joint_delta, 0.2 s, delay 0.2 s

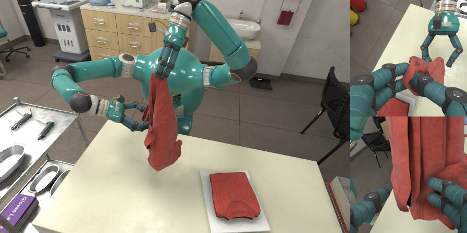R joints 119 67 -71 92 -20 64 -151, 481 4 1018, -35 86 -38, 94 31 -16, 51, tips 0 -35 146, 12 33 147, -12 33 147. L joints 152 54 -51 80 -80 111 -88, 500 65 1228, 43 -25 -87, -84 -45 -29, 0, tips 0 6 143, 12 -6 145, -12 -5 144. Torso joints 318. Base. Camera 1054 224 1545, -75 -14 -64, -22 97 5

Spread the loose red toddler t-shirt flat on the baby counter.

R500500500501500500500474t500513500i500487500m500487500 Lt500478487i500518491m500516492 B500500500
